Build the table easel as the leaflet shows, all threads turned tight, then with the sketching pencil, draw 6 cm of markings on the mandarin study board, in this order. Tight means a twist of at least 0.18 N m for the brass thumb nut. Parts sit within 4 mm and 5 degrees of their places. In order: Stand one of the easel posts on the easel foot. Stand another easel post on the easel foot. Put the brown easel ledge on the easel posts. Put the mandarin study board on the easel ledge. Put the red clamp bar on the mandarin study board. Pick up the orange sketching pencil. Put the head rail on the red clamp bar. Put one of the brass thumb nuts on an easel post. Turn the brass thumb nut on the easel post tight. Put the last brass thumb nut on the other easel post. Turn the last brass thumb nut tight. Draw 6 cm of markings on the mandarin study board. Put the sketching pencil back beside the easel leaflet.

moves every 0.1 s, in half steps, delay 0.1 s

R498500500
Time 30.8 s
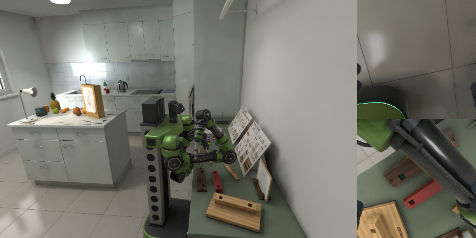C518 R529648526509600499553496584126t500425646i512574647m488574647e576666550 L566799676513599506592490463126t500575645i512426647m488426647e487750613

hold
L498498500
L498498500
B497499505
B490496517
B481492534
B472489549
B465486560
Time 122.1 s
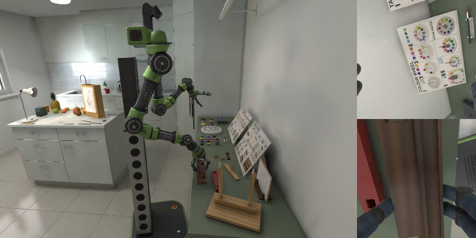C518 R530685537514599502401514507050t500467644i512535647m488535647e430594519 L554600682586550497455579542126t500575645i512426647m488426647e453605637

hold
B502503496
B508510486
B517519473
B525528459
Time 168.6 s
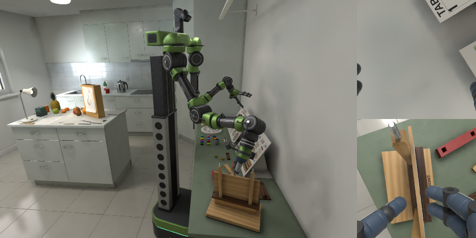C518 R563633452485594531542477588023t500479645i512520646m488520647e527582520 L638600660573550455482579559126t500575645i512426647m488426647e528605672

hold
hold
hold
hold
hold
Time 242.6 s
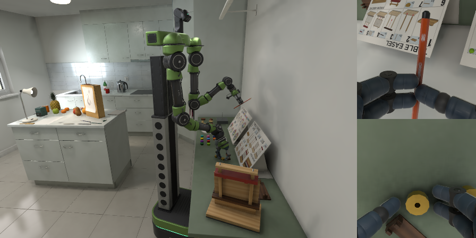C518 R580699596500600500428500569038t500472645i512527646m488527647e498605573 L629605655539569438541547578000t500507628i512493630m488493630e528605672

hold
Rm500498499
Rt500504500i500496500m500494499
hold
Ri500496500m500495500
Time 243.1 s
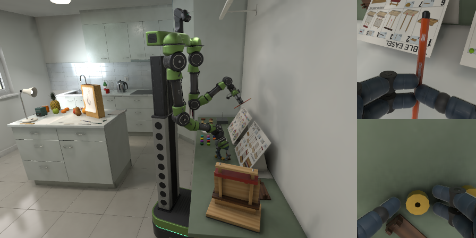C518 R580699596500600500428500569037t500472645i512527646m488526646e498605573 L630605655539569438541547578000t500507628i512493630m488493630e528605672

Rt500504500i500496500m500496500
Rt500504500i500496500m500496500
Ri500496500m500496500
Rt500504500i500496500m500496500
Rt500504500i500496500m500496500
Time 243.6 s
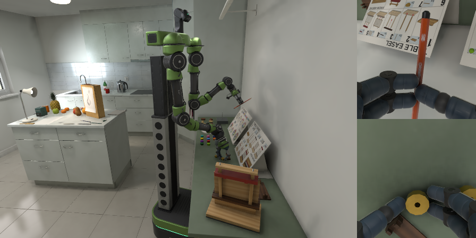C518 R580699596500600500428500569023t500479645i512520646m488519646e498605573 L630605655539569438541547578000t500507628i512493630m488493630e528605672

Rt500499500i500496500m500501500
Ri500496500
Ri500496500
Ri500499500
Rt500503499i500499499m500497499
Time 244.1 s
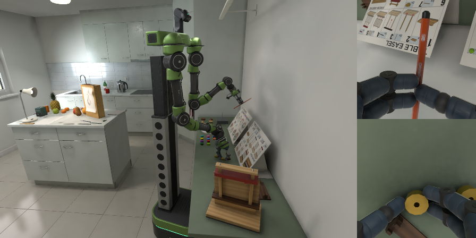C518 R580699596500600500428500569022t500478645i512516647m488519647e498605573 L630605655539569438541547578000t500507628i512493630m488493630e528605672

Rt500506499i500498499m500496499
R498494500
R498484500t500504499i500497499
R498464500500500494500t500504499i500496499m500496499
R496440500503500486500t500505498i500495498m500495498
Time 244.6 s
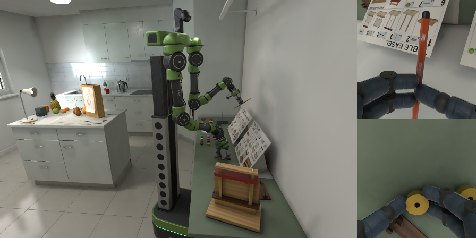C518 R580698596500600500428500569019t500480645i512516646m488518646e498605573 L630605655539569438541547578000t500507628i512493630m488493630e528605672

R496426500505500478500t500506498m500494498
R494426498507500476500i500494498m500494498
R494444498507500480500t500507498m500494498
Rt500508497i500493498m500493498
hold
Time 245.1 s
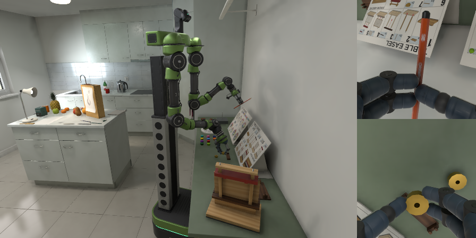C518 R580685596514599504428507569018t500481645i512515646m488518646e487605567 L629605655539569438542547578000t500507628i512493630m488493630e528605672

R500496500
Rm500492498
hold
Rt500508497i500492497
hold
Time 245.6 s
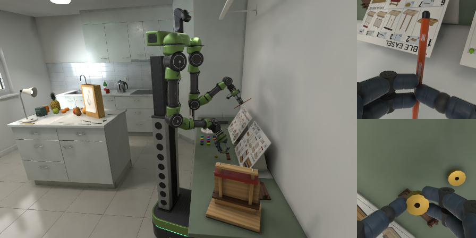C518 R580684596515599504428507569018t500481644i512515646m488517646e486605567 L630605655539569438541547578000t500507628i512493630m488493630e528605672

hold
hold
B499495497
B496483491
B491468482
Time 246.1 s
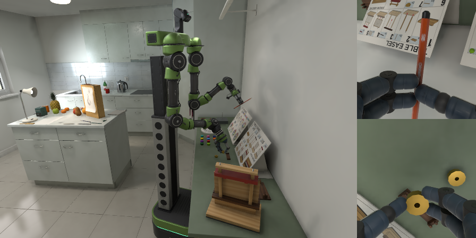C518 R579684595514599504429508570018t500481644i512515646m488517646e484605564 L629606654538568438542547578000t500507628i512493630m488493630e527605669

L491494487502500500500 B487456475
B486450472
B486450472
B488456475
B492469482
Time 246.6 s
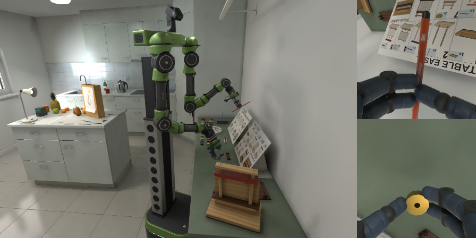C518 R559684565515599503435507576018t500481644i512515646m488517646e462605545 L614605619532569435549546574000t500507628i512493630m488493630e515605646

L509504517 B496486492
hold
hold
hold
hold
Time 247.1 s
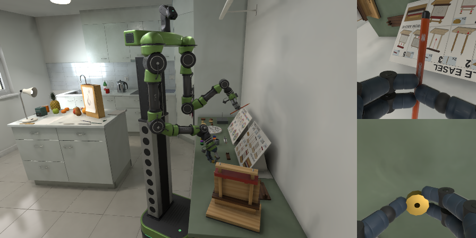C518 R555684561515599502437508577018t500481644i512515646m488517646e459605543 L612606614530569434550547573000t500507628i512493630m488493630e513605642

hold
hold
hold
hold
hold
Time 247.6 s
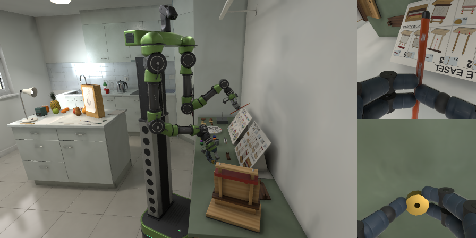C518 R554684560515599503437507577018t500481644i512515646m488517646e458605543 L611605613531569434551547573000t500507628i512493630m488493630e513605642

hold
hold
hold
hold
hold
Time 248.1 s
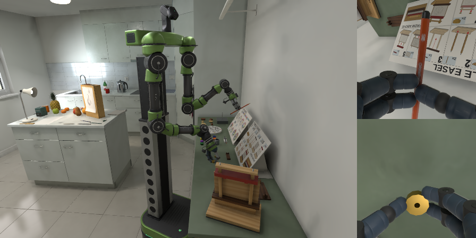C518 R555684561515599503437508577018t500481644i512515646m488517646e458605543 L612605614530569434550547573000t500507628i512493630m488493630e513605642

hold
hold
Rt500508498i500493498m500491497
hold
hold
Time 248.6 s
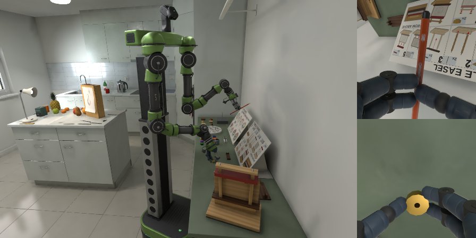C518 R555684561515599503437507577018t500481644i512515646m488517646e458605543 L612605614530569434550547573000t500507628i512493630m488493630e513605642

hold
hold
hold
hold
hold
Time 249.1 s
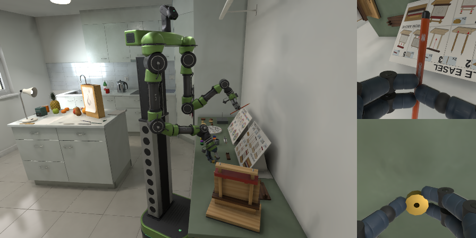C518 R555684561515599503437507577018t500481645i512514646m488517646e458605543 L611605613530569434550547573000t500507628i512493630m488493630e513605642

hold
hold
hold
hold
R501492490
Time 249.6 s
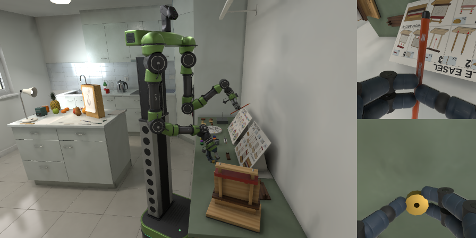C518 R555684561515599503437507577018t500481645i512514646m488517646e458605543 L611605613530569434550547573000t500507628i512493630m488493630e513605642

R503484476500500498500
R509470452500502498500
R514456431500502496500
R521438407498504494500
R526426389498504494500
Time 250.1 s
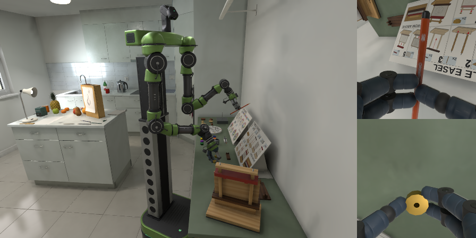C518 R557679552516599503438508578018t500481645i512514646m488517646e455605543 L612605613530569434550547573000t500507628i512493630m488493630e513605642

R529416377498504494500
R531412374498506494500
R531410372
R531412370498504496500
R529412367498504496500
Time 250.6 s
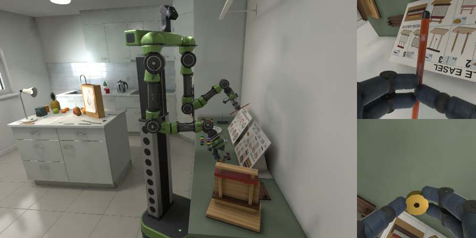C518 R563664530520598502440510580018t500481645i512514646m488517646e455605545 L611605613530569434550547573000t500507628i512493630m488493630e513605642

R529414365
R528414365500504498500
R528414365
R527414367504502500500
R527412367506502502500
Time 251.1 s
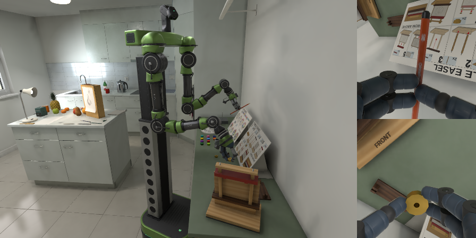C518 R569646502521598502443511581018t500481645i512514646m488517646e467605544 L611605613530569434550547573000t500507628i512493630m488493630e513605642

R527410369508500506500
R529408369510500509500
R529410367511498511500
R528414365513498511500
R524426363513496511500
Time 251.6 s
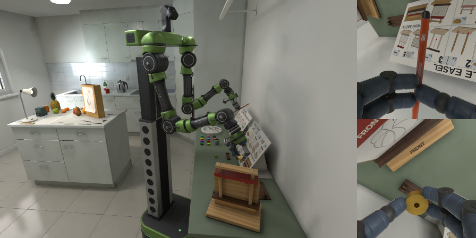C518 R576628475517598509442503582018t500481645i512514646m488517646e487601530 L611605613530569434550547573000t500507628i512493630m488493630e513605642

R518438361514496509500
R511454370512498507500
R506468386510498507500
R501480414
R499488440504500502500
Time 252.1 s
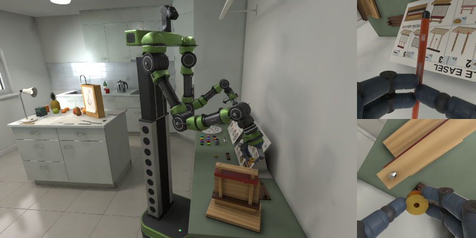C518 R580617445510598519441490580018t500481645i512514646m488517646e505585505 L611605613530569434550547573000t500507628i512493630m488493630e513605642

R498494468
hold
hold
hold
hold
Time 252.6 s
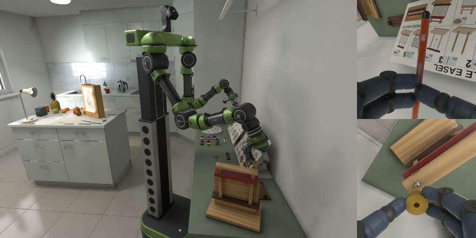C518 R580616440509597521441489580018t500481645i512514646m488517646e506583502 L611605613530569434550547573000t500507628i512493630m488493630e513605642

hold
hold
hold
R498498504
hold
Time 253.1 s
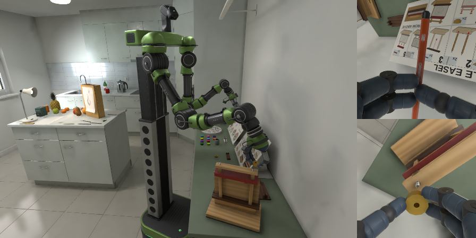C518 R580616440509597521441489580018t500481645i512514646m488517646e506583502 L611605613530569434550547573000t500507628i512493630m488493630e513605642

hold
hold
hold
hold
hold
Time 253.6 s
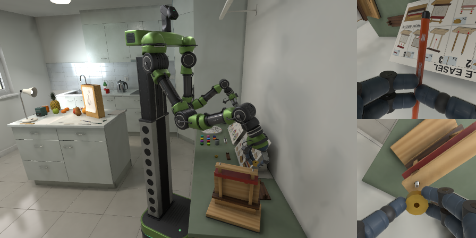C518 R580616440509597520441489580018t500481645i512514646m488517646e506583502 L611605613530569434550547573000t500507628i512493630m488493630e513605642

hold
hold
hold
hold
R494502500
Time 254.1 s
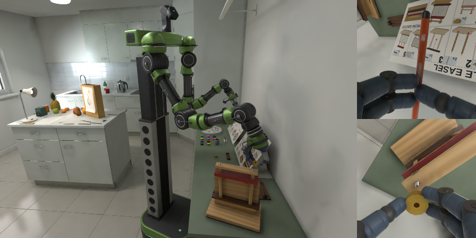C518 R580616440509597521441489580018t500481645i512514646m488517646e506583502 L611605613530569434550547573000t500507628i512493630m488493630e513605642

R490506497502500498500
R486512497504500498500
R486516497
R490516501502500498500
R494516504
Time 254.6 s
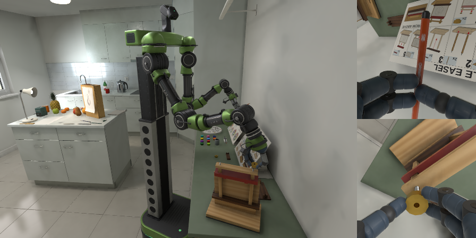C518 R578618439510597522441488580018t500481645i512514646m488517646e504584502 L611605613530569434550547573000t500507628i512493630m488493630e513605642

R498514504
R500512504
R500510504
R500508504
hold
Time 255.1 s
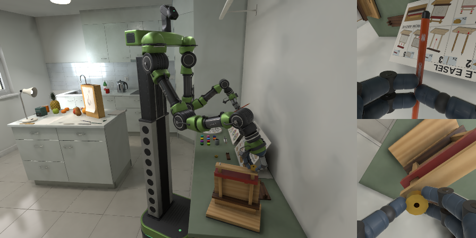C518 R578621439511597522441488580018t500481645i512514646m488517646e504585502 L611605613530569434550547573000t500507628i512493630m488493630e513605642

hold
hold
hold
hold
R500502504498500502500
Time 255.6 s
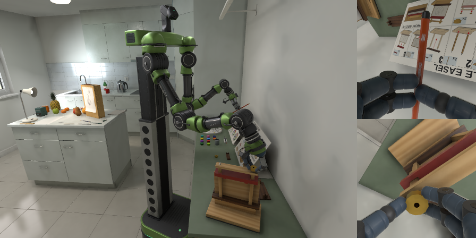C518 R578622440511597522441488580018t500481645i512514646m488517646e504585503 L611605613530569434550547573000t500507628i512493630m488493630e513605642

R500504504496502504500
R500506504496506504500
R500504502498516506500
R500504502503546512500
R498504502507580518500
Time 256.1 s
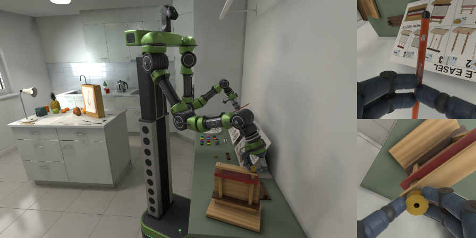C518 R578622440509598520445488583017t500481645i512514646m488516646e505585503 L611605613530569434551547573000t500507628i512493630m488493630e513605642

R498504502511604523500
R498502502511616525500
R498502502511620525500
R498502502509622527500
R498502502509622527500
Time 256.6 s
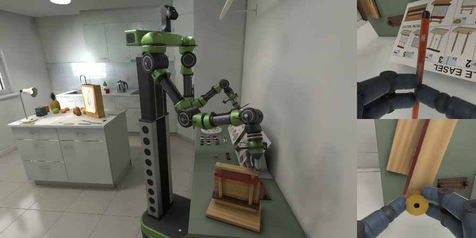C518 R578623440509597522509478597017t500481645i512514646m488516646e511580502 L611605613530569434550547573000t500507628i512493630m488493630e513605642

R498502502510622529500
R498502502510622529500
R496502502511614527500
R494502502507582520500
R494502502503546512500
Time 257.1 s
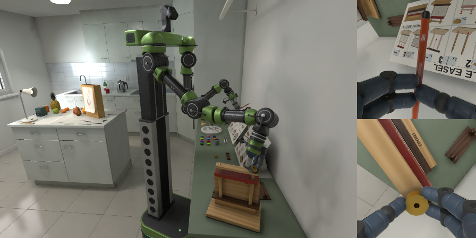C518 R578623440509597521586481548017t500481645i512514646m488516646e523562493 L611605613530569434550547573000t500507628i512493630m488493630e513605642

hold
hold
hold
hold
hold
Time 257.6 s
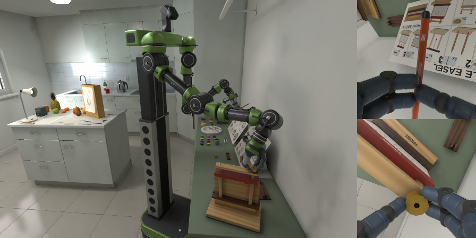C518 R578623440509598520592484536017t500481645i512514646m488516646e524559492 L611605613530569434550547573000t500507628i512493630m488493630e513605642

Ri500495498m500493497
R496500502500494498500t500504499i500498499m500496499
R496498502500486496500t500499500i500501500m500501500
R496494500498474494500t500498500i500501500m500502500
R496490500496460492500t500497500i500502500m500503500
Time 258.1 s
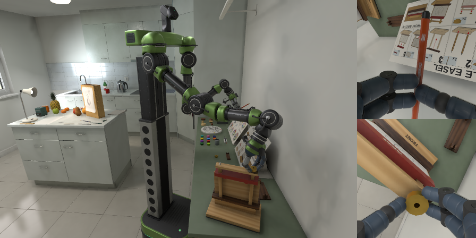C518 R578622440509597521591484539018t500480645i512515646m488517646e524560492 L611605613530569434550547573000t500507628i512493630m488493630e513605642

R498490500493430486500t500496500i500503500m500503500
R498490500489398477500i500503500m500503500
R498494502487374473500
R496496502486362471500t500501500
R496498500486360471500t500501500i500504500m500502500
